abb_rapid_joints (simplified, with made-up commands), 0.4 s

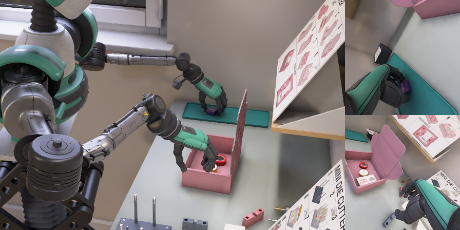R joints 90 71 -96 138 44 -61 64, 421 -150 974, 9 3 -100, 96 26 9, 40, tips 14 19 124, 21 74 125, 4 75 125, -13 75 122, -27 77 109. L joints 6 51 -3 93 54 -50 -28, 509 437 821, 13 24 -96, -90 44 -2, 35, tips 15 -22 125, 20 -74 126, 4 -70 126, -12 -68 122, -27 -71 109. Torso joints 287. Base. Camera 369 -1211 1704, 0 88 -48, 100 2 2
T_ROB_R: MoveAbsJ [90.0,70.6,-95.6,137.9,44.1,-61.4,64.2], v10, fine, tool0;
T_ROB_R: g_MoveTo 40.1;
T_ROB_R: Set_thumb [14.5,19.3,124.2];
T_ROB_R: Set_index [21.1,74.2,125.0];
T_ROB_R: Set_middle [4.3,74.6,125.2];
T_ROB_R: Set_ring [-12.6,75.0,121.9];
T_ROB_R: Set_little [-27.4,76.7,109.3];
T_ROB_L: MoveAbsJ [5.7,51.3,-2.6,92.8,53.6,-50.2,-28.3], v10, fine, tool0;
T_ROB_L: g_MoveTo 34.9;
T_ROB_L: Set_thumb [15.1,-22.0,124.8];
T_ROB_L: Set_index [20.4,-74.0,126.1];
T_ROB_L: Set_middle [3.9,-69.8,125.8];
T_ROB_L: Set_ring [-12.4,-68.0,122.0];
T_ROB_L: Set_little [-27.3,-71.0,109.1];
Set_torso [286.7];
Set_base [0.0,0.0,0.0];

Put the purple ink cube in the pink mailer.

T_ROB_R: MoveAbsJ [90.0,70.5,-95.5,137.8,44.2,-61.5,64.3], v10, fine, tool0;
T_ROB_R: Set_thumb [14.6,19.3,124.2];
T_ROB_R: Set_index [21.6,74.3,125.1];
T_ROB_R: Set_little [-27.3,76.6,109.2];
T_ROB_L: MoveAbsJ [5.9,51.3,-2.9,92.4,53.4,-50.4,-28.5], v10, fine, tool0;
T_ROB_L: g_MoveTo 30.3;
T_ROB_L: Set_thumb [15.2,-22.0,123.8];
T_ROB_L: Set_index [20.6,-63.8,125.0];
T_ROB_L: Set_middle [3.9,-69.8,124.8];
T_ROB_L: Set_ring [-12.4,-58.1,122.0];
T_ROB_L: Set_little [-27.4,-62.8,109.1];
Set_base [-0.1,0.0,0.0];
